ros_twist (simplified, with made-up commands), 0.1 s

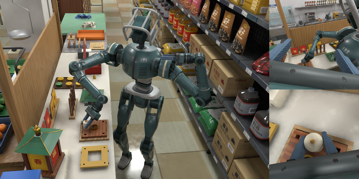R 522 -173 65, 61 -31 -72, -45 -89 0, 38. L 236 233 548, 24 -97 -7, -93 -20 -32, 110. Base. Camera 1482 619 1154, -76 -35 -55, -43 90 4

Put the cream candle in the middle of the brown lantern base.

right_twist: {linear: {x: -0.003, y: 0.005, z: 0.040}, angular: {x: 0.00, y: 0.00, z: 0.00}}
right_gripper: {position: 0.027}
left_twist: {linear: {x: 0.000, y: 0.000, z: 0.000}, angular: {x: 0.00, y: 0.00, z: 0.00}}
left_gripper: {position: 0.110}
cmd_vel: {linear: {x: 0.000, y: 0.000}, angular: {z: 0.00}}
